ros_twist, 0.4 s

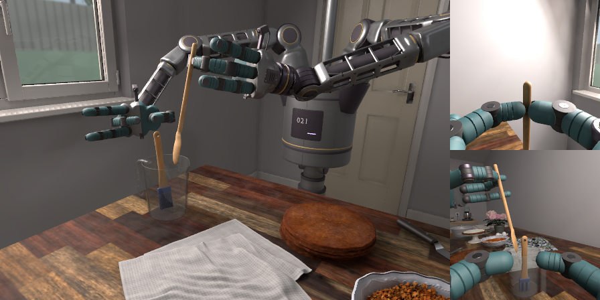R 917 -226 1062, 51 84 17, 86 -51 -3, 32, tips 0 -31 208, 37 164 207, 0 28 211, -37 164 207. L 968 14 1240, 87 -47 18, -48 -88 3, 3, tips 0 20 208, 37 -138 227, 0 -12 211, -37 -124 232. Camera 1532 522 1251, -77 -56 -29, -59 81 1

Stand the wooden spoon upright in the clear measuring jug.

right_twist: {linear: {x: 0.000, y: 0.000, z: 0.000}, angular: {x: 0.00, y: 0.00, z: 0.00}}
right_gripper: {position: 0.032}
right_thumb: {thumb_x: 0.000, thumb_y: 0.000, thumb_z: 0.000}
right_index: {index_x: 0.000, index_y: 0.000, index_z: 0.000}
right_middle: {middle_x: 0.000, middle_y: 0.000, middle_z: 0.000}
right_ring: {ring_x: 0.000, ring_y: 0.000, ring_z: 0.000}
left_twist: {linear: {x: 0.002, y: -0.001, z: -0.165}, angular: {x: 0.00, y: -0.01, z: 0.00}}
left_gripper: {position: 0.000}
left_thumb: {thumb_x: 0.000, thumb_y: 0.003, thumb_z: 0.001}
left_index: {index_x: 0.000, index_y: 0.000, index_z: 0.000}
left_middle: {middle_x: 0.000, middle_y: -0.006, middle_z: 0.003}
left_ring: {ring_x: 0.000, ring_y: 0.000, ring_z: 0.000}
